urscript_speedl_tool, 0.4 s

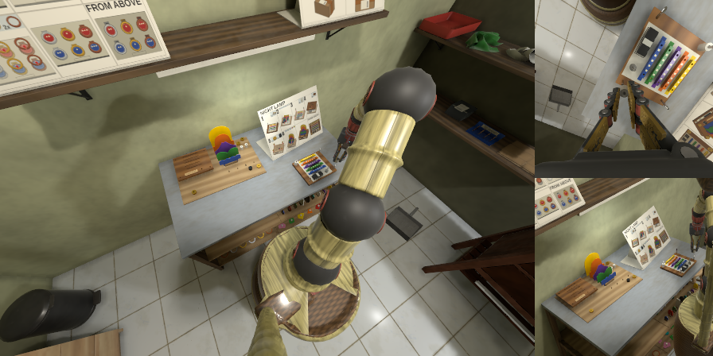R 379 748 595, -1 100 0, -86 0 50, 15. Base. Camera 869, 0 85 53, 100 0 0

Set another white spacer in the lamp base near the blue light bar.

speedl(in_tool([-0.009, -0.011, 0.022, 0.00, 0.00, 0.00]), a=5)
rq_move(254)
set_base([0.000, 0.000, 0.000])
